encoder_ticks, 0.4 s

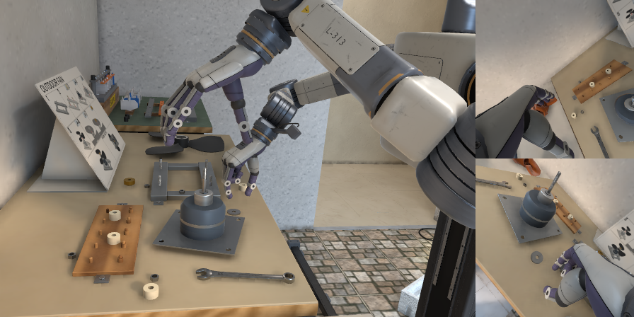R joints 54 52 -74 130 34 -73 61, 457 -133 30, -1 0 -100, 96 29 0, 20, tips 15 22 124, 15 72 126, 7 43 74, -10 40 66, -22 39 60. L joints 79 44 -55 111 58 -98 54, 567 187 258, 0 0 -100, -100 0 0, 96, tips 15 12 123, 21 -106 124, 4 -106 125, -13 -107 122, -28 -104 102. Torso joints 661. Base. Camera 625 777 414, -17 -94 -31, -99 15 6
2667,2640,1203,3523,2435,1212,2739,20,15,22,124,15,72,126,7,43,74,-10,40,66,-22,39,60,2946,2547,1417,3307,2713,929,2662,96,15,12,123,21,-106,124,4,-106,125,-13,-107,122,-28,-104,102,661,0,0,2048

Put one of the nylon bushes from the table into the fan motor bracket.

2694,2789,1209,3533,2613,1402,2467,21,15,22,125,15,71,126,7,44,75,-10,40,65,-22,39,60,2946,2548,1417,3306,2713,929,2662,96,15,12,123,21,-106,124,4,-106,125,-13,-107,122,-28,-104,102,661,0,0,2048
